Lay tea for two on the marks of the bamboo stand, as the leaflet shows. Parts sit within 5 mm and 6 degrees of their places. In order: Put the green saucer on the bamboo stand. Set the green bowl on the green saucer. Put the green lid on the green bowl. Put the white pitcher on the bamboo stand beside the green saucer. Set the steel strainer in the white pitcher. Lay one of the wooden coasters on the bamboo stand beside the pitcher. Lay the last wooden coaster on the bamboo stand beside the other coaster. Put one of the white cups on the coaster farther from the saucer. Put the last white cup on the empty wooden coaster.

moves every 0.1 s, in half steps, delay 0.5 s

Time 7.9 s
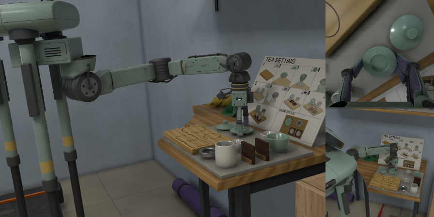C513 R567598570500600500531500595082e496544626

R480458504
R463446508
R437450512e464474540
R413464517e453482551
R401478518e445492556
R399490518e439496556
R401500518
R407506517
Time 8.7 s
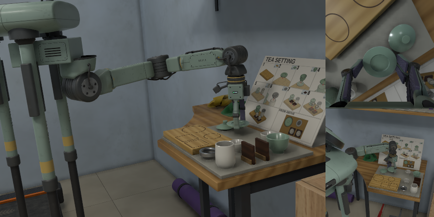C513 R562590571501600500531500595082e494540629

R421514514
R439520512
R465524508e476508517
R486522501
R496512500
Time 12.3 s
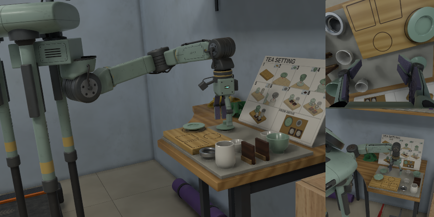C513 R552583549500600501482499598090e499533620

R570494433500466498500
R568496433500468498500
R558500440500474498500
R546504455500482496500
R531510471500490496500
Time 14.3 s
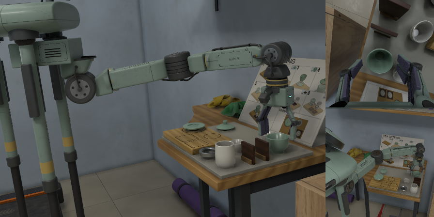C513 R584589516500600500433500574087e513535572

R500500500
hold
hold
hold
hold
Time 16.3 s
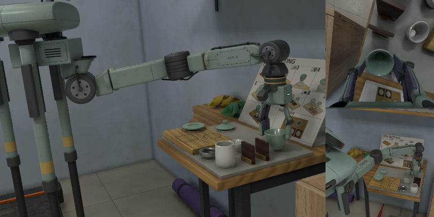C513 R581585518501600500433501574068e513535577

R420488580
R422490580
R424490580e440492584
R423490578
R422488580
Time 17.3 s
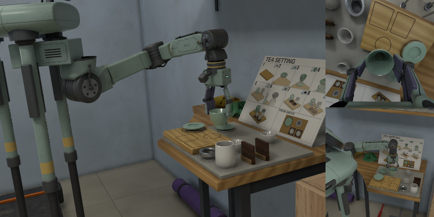C513 R540575560501600500433501574068e486528635

R487520515502500502500
R496514504
hold
hold
hold
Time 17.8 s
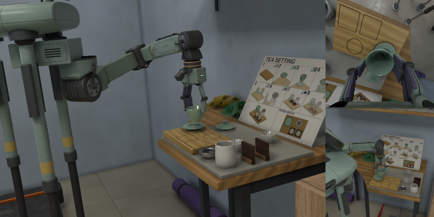C513 R525576576501600500433501574068e471530647

R500506502
R500512502498500500500
R500512500
R500508500
R500506500
R500504500500500500514
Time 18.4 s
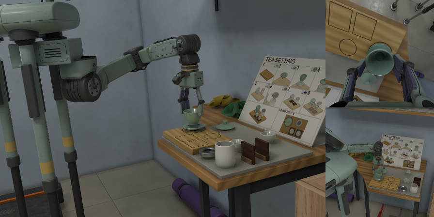C513 R523579578500600501433500574068e470532649

hold
hold
hold
hold
hold
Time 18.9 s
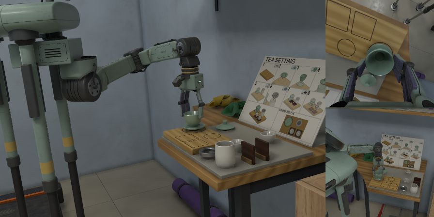C513 R523582578500600500433500574068e469534649

hold
hold
hold
hold
R500490500
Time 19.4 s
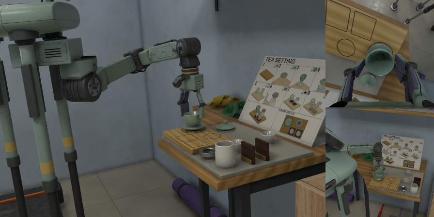C513 R523582578500600500433500574080e469534649

R502476500500500500495
R510462503
R525458510500500500484
R548476517e513484489
R567502523500500500482
R573520525
R569528523500500500482
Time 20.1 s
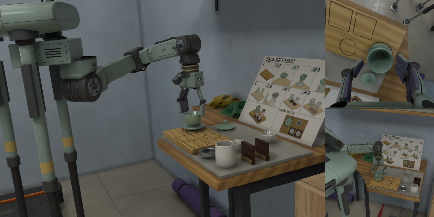C513 R523578578500600500433500574080e469533649

R565530524
R563530522502500498489e523512486
R556528520e521508486
R548524517502502498497e517512488
R533518513e513510491
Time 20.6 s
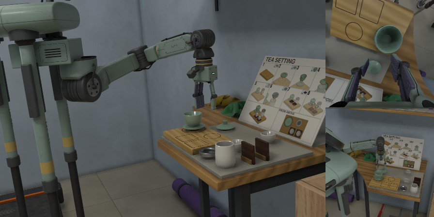C513 R538576583499600499433500574053e474531646

R521512506500500498500e506502495
R510504503e500500500
hold
R500500500
hold
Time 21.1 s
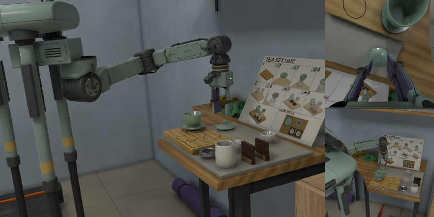C513 R554584589499600500434500575038e481535641

R500502500
R500510500
R500522500
R500530500500498500500
R498532500
R498526500
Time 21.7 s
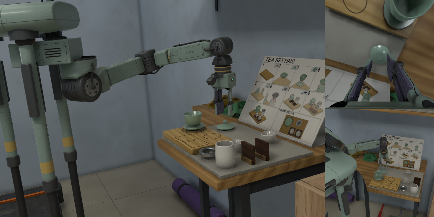C513 R555584589500600500434500575038e482535641

R500518500
hold
hold
R500500500500500500474
hold
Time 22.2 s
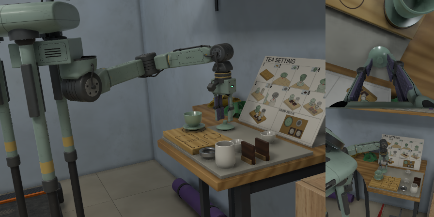C513 R555591589500600500433500574038e482539641

hold
hold
hold
hold
hold
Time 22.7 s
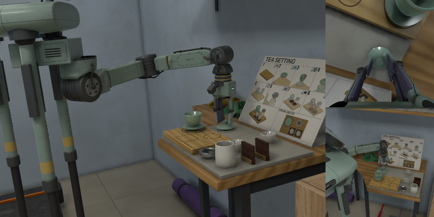C513 R555592589500600500433500574033e482540642

R500500500500500500493
R500500500500500500504
hold
hold
hold
hold
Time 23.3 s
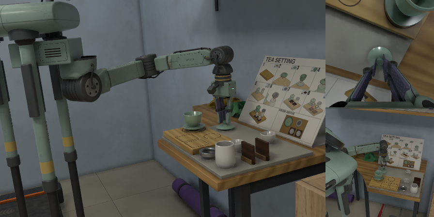C513 R555592589500600500433500574016e482540642

R500490500
R498474500
R494452499e498472498
R487436495e498462496
R471426489e490460501
R452422483e482458506
R434434479e465446514
R419448472e457438514
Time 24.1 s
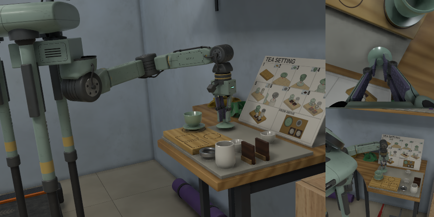C513 R554589589500600500433500574016e481537641

R415466470e459456514
R415478470e463476516
R427494475e471492515
R444506480
R469516487
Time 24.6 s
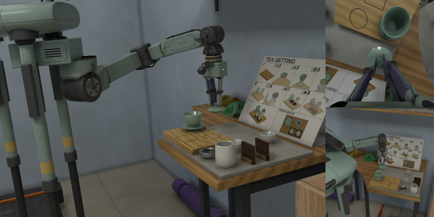C513 R545571585501600500433500574016e476527643

R487518495
R496512498500500502500
hold
hold
hold
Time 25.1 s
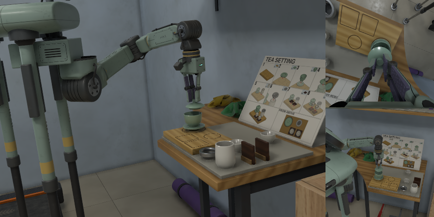C513 R524567578501600500433500574016e467521647

R502506500
R502512500
R500516500
R500514500
R500510500
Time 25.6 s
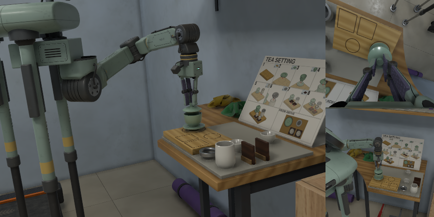C513 R523569578500600500433500574016e467522648

R500506500
hold
R500502500498500498513
hold
R500500500500500500500
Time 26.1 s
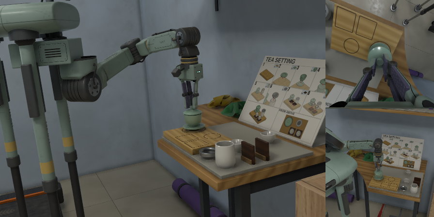C513 R523573578500600500433500574016e468523648

hold
hold
hold
hold
hold
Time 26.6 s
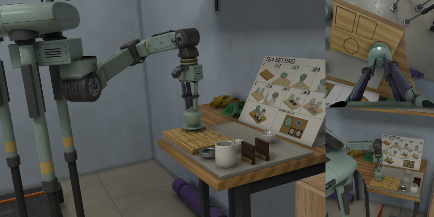C513 R523573578500600499433501574024e467524648

R500488500
R501478494500500500504
R507476469
R512482440500500500508e543476464
R518492418e557474450
R520498403500500500509e570480437
R522504397e571486430
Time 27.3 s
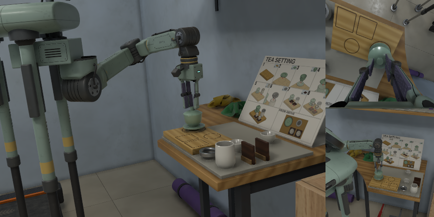C513 R523571578500600500433500574030e467524648

R522508399500502500511e567490429
R522508401e563494425
R522508399500500498512e558496422
R522508399e552498420
R522508397498500500511e550500415
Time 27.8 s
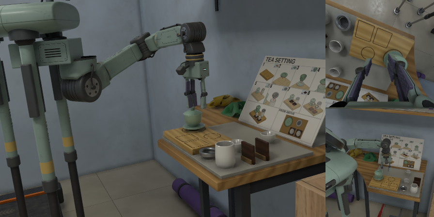C513 R528569555500600500433500574046e484518633

R522508399e543502413
R522508399500500498508e539504410
R520510401500500498500e533508410
R519512408498500498504e528510415
R518514422e521510426
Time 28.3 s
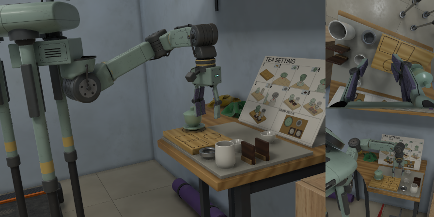C513 R534571528499600500433499575064e499516611

R516516436
R510516459500500500500
R504514479
R501508494
hold
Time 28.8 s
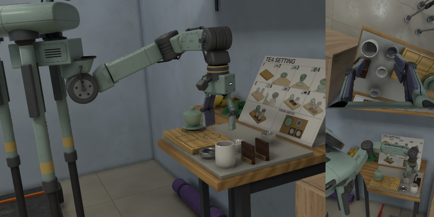C513 R539574503500600500433499574075e508518587

R500500500
hold
R500502500
R496508500
R492516501
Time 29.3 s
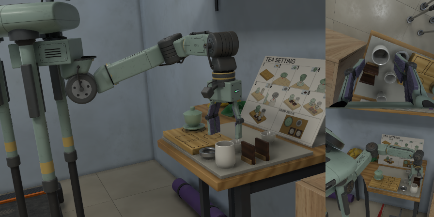C513 R540577497499600501433499574075e509520581

R494530501498500498500
R498540500
R500540500e504516504
R500534500e504510498
R500522500
R500514500
